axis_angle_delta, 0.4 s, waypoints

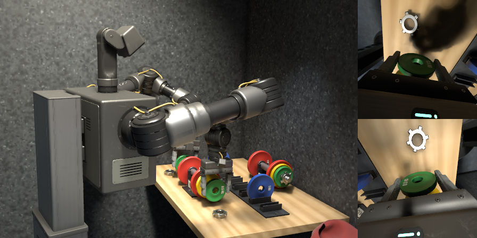R 438 -86 915, 0 0 -100, -97 23 0, 86. L 513 240 916, -12 3 -99, 97 -22 -12, 86. Base. Camera -422 -1141 1436, 54 82 -18, 84 -54 2

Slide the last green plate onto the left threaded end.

right position: 0.6 2.8 0.1; rotation: 0.80 -0.56 0.22 0.2; gripper: 7.6
left position: -0.4 -1.7 0.2; gripper: 7.6
base: 0.0 0.0 0.0
